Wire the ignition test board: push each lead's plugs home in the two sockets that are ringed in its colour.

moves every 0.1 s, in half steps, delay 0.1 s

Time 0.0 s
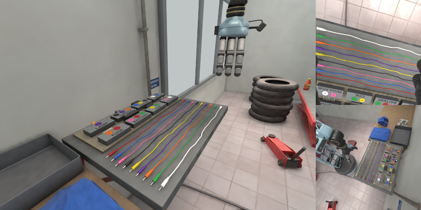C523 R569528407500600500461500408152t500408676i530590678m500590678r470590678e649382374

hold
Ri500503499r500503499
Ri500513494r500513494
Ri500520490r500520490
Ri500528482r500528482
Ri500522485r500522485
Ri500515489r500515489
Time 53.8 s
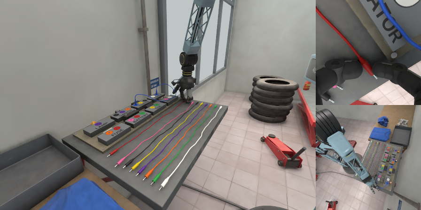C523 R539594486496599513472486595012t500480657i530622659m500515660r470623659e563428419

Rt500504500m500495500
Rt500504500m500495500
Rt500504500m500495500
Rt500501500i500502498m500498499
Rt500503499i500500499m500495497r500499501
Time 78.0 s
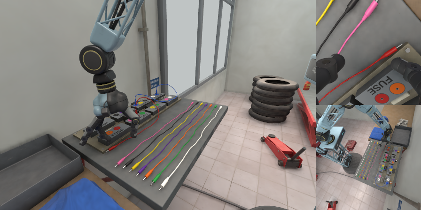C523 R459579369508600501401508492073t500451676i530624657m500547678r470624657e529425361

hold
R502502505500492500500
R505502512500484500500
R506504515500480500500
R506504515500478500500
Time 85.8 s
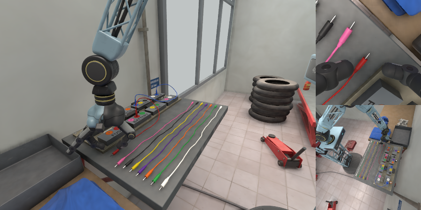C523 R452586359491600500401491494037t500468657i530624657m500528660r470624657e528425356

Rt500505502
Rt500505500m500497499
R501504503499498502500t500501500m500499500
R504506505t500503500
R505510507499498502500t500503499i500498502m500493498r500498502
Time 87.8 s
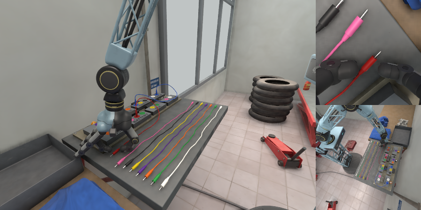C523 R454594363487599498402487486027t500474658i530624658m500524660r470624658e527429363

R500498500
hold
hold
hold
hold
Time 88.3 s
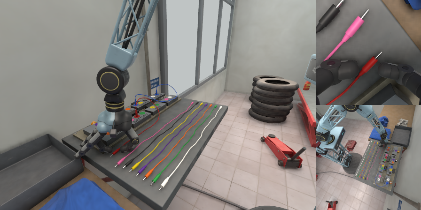C523 R454594363487599498402487486026t500474657i530624658m500524660r470624658e527429363

hold
R501502503499498502500t500503500m500498500
Rt500506500m500495500
R501502503
R500502500m500495500
Rt500502501m500495500
Rt500502501m500495500
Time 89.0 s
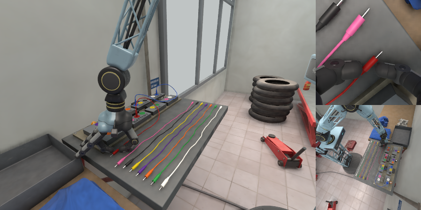C523 R454594364486599498402486485016t500480657i530624658m500519660r470624658e527429364

Rt500502500m500495500
Rt500503500m500495500
Rt500504500m500495500
Rm500495500
Rt500498500m500495500
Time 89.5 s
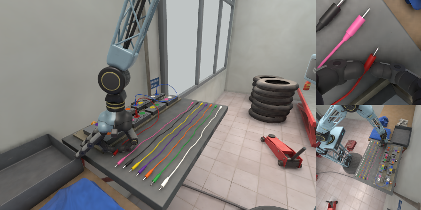C523 R454594364486599498402486486007t500482658i530624658m500513660r470624658e527429364

Rt500500499m500498499
Rt500501499i500498502m500496497r500498502
Rt500503499i500495504m500497497r500495504
Rt500504499i500494505m500496498r500494505
Ri500494505r500494505
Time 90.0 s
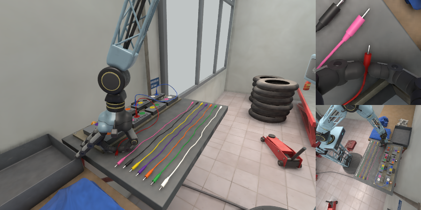C523 R454594364486599498402486486003t500483657i530622660m500509659r470622659e527429364

Rt500504499i500492506m500495498r500492506
Ri500492506m500494497r500492506
R500486500t500505498i500496503m500493496r500496503
R499466502i500498501m500492496r500498501
R496436507502498501500t500506497m500491495
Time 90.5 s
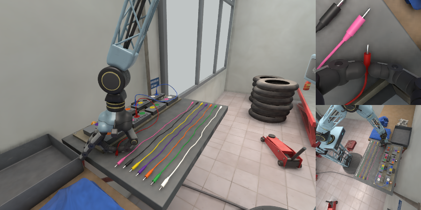C523 R454593364486599498402486486002t500484657i530612667m500510660r470612667e528429364

R491414516502494501500m500490495
R485396526503490499500t500507496i500497501m500489494r500497502
R480390539501486498500i500496502r500496503
R476386546504478498500t500508496i500495503m500488493r500495503
R476388551505468498500
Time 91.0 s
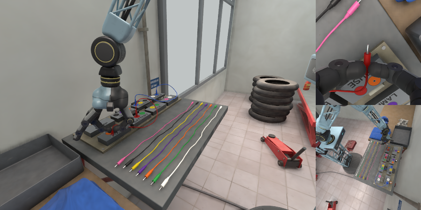C523 R452571369486599498403486479002t500484658i530608669m500510660r470609669e537416366

R474406545508458498500t500509495i500496502m500486492
R480432539508452498500i500496502r500497501
R482462531510448499500i500496502m500485491r500496502
R486478524509446500500
R489490519511444501500t500510494i500497502m500483490r500496502
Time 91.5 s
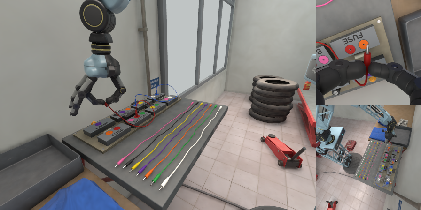C523 R447550380487599500418490444002t500485658i530603672m500510660r470603672e545410374

R492494518510446503500t500511494i500496502m500483489r500496502
R492496518510446503500
R492494518509446505500t500512493i500496502m500482488r500496502
R492494518509446508500
R494496519509448512500i500497502r500496502
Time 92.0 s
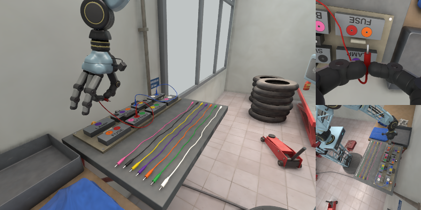C523 R444548384485599502454495411002t500485658i530599674m500510660r470599674e547411381

R493496517511456522500
R495496518512466536500
R499498513509478544500
R503502511507484545500
R502512508503488543500
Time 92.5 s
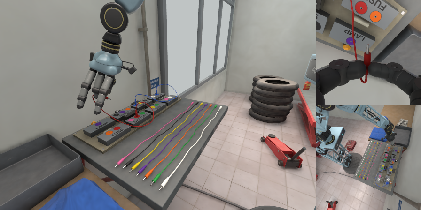C523 R442547389462592503489499401002t500485658i530596676m500510660r470595676e554407386

R501532507502488540500
R502550505500488537500
R502568505501490531500e451540486
R503580506501492523500e446556502
R502584504501492519500e447564509
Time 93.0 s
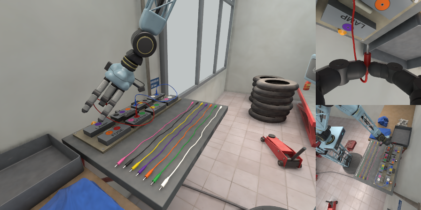C523 R441556391434575499501499400002t500485658i530596676m500510660r470595676e550408381

R502582501499492513500e451566514
R502570501500494509500e462558515
R502554501501496507500
R502530501
hold
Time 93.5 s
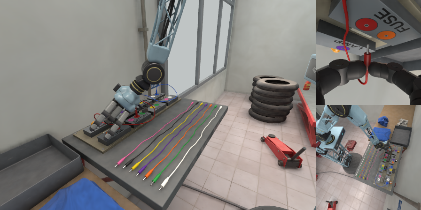C523 R441575391426567495507500400002t500485658i530596676m500510660r470595676e539423385

R500500500
hold
R500502500500498500500
R505506503
R512514507
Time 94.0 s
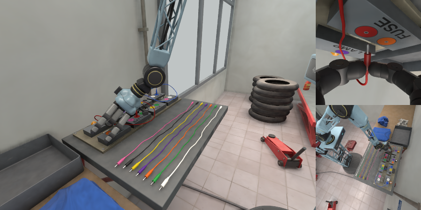C523 R441576391426567495507500400002t500485658i530596676m500510660r470595676e538425385

R512520507
R505518503
R502512501
R503506499
hold
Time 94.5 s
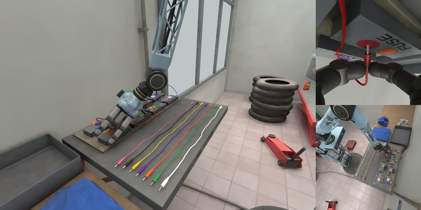C523 R443580392426567495508500400002t500485658i530596676m500510660r470595676e537427386

R503502499
R504502500
R507502499
R511500501499500497500
R513500501
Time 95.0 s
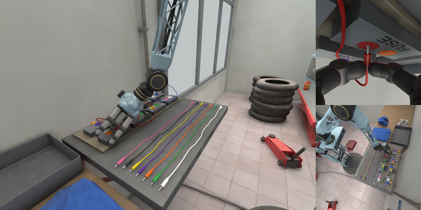C523 R443580392425566495508501400001t500485658i530596676m500510660r470595676e537427386

R518498501500500496500
R520498502500500496500
R520498502500500496500
R518498501500500496500
R518500501500500496500
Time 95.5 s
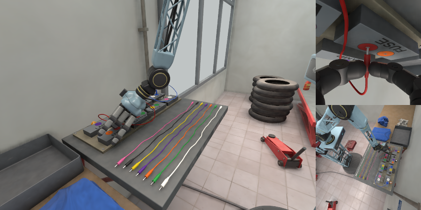C523 R447580392427568494508500400002t500485658i530596676m500510661r470595676e539425386

R515502502
R511502501499500497500
hold
hold
hold
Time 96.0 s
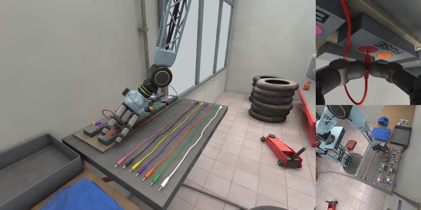C523 R450579393429570494508500400002t500485658i530596676m500510661r470595676e540424387

Rt500514491m500478485
R501504498t500520485m500469476r500501500
R501508498t500521485m500468475
R501512498t500522484m500467474r500499500
R501518498i500499500
R500520500
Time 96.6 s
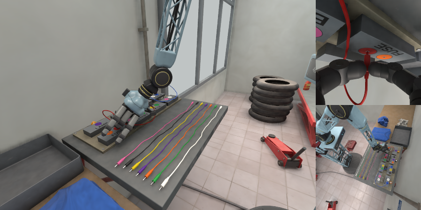C523 R450580393429570494508500400002t500485658i530596676m500510661r470595676e540424387

R501522498
R501526498
R500526500
hold
hold
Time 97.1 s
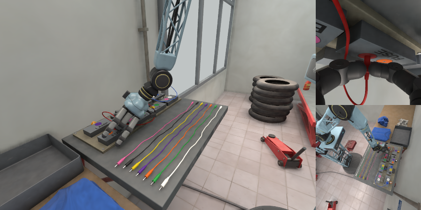C523 R450582393428570495508500400002t500485658i530594676m500510661r470594676e538426387

R501512498t500512493m500481488
R501508498t500499500m500499500
R501504498m500500501
R502502501m500501500
R500496500t500499500m500502500
